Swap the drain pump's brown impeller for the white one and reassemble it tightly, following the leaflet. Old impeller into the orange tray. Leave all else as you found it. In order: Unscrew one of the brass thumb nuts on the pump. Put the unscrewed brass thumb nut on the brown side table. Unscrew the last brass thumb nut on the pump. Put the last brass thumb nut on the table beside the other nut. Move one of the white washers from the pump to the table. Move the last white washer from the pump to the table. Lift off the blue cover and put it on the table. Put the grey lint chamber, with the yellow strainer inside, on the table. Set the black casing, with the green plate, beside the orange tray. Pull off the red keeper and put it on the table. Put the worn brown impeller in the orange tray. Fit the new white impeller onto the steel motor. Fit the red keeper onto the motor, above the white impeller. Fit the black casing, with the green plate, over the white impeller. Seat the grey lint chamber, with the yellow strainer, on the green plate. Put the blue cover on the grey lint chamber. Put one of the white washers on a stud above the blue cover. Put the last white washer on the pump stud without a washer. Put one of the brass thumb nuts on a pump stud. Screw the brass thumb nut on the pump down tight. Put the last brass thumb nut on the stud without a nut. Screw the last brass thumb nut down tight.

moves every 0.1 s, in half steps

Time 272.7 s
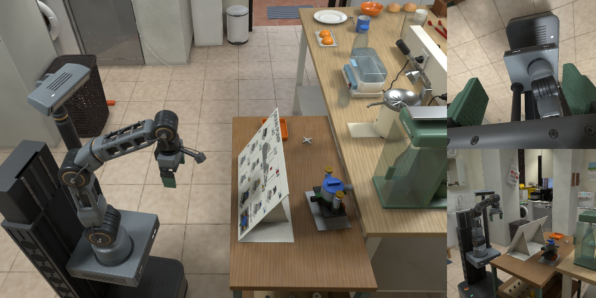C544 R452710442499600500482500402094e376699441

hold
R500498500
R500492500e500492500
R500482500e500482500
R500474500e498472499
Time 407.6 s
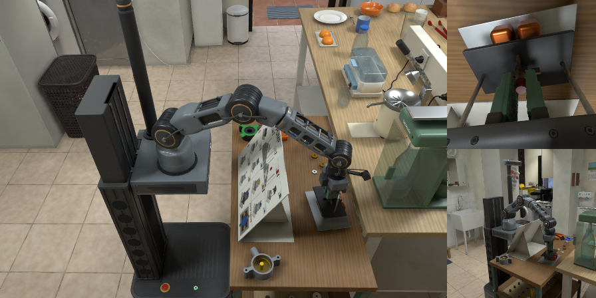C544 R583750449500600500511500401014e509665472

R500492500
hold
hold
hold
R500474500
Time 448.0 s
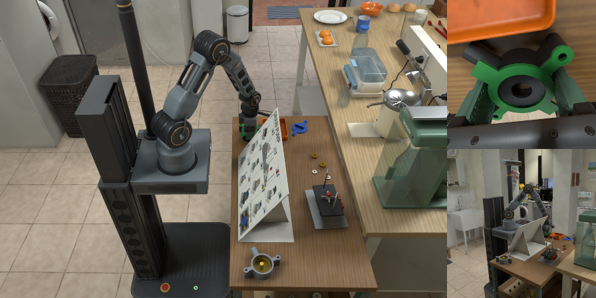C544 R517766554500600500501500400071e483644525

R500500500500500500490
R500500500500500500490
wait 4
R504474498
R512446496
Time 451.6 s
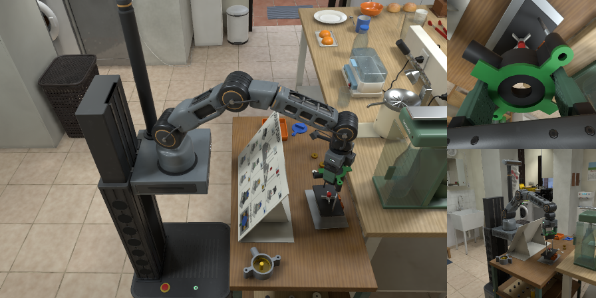C544 R582723451500600500563500578071e503654475

R500500500
hold
hold
hold
R500500500
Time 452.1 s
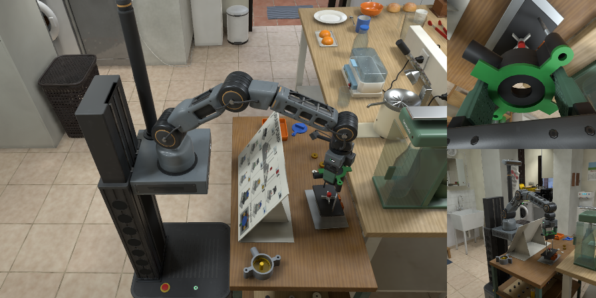C544 R582723451500600500563500578071e503654475

R500506500
R500510500
R500510500
R500510500
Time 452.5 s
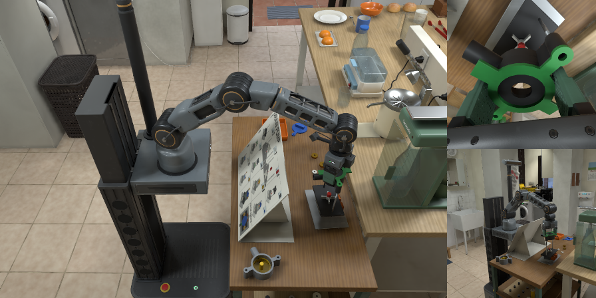C544 R582725451500600500563500578071e503655474

R500510500
R500510500
R500510500
R500508500
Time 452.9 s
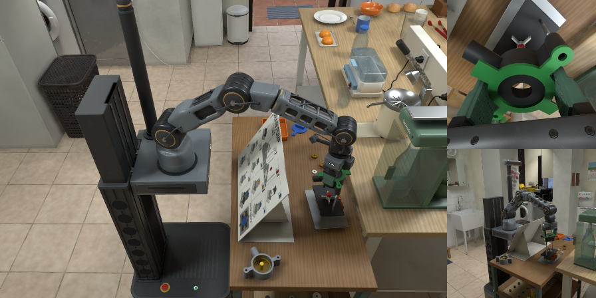C544 R582728451500600500563500578071e504655474

hold
hold
hold
R500520500
R500540500
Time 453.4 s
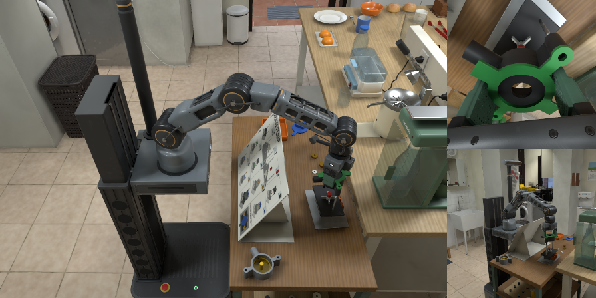C544 R582729451500600500563500578071e504656474

R500544500
R500534500
R500542500
R500556500
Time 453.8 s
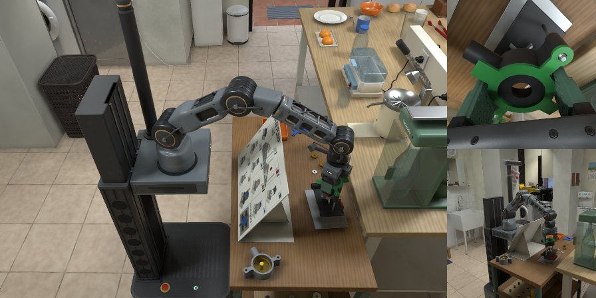C544 R582738451500600500563500578071e506659474

R500564500
R500560500
R500546500
R500530500
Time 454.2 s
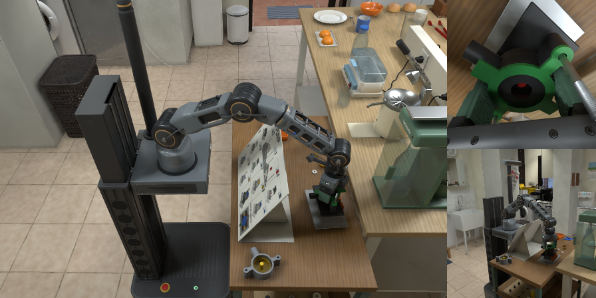C544 R582751451500600500563500578071e509664473

R500514500
hold
hold
R500500500
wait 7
R500500500500500500517
hold
